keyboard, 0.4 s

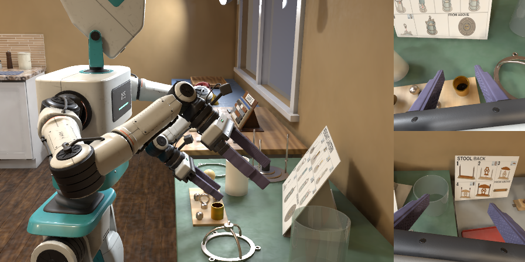R 159 357 930, 75 64 -13, -18 0 -98, 128. L 73 576 1307, 77 64 5, 7 0 -100, 66. Base. Camera 682, 0 27 96, 100 -1 0

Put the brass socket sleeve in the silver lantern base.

L> f9
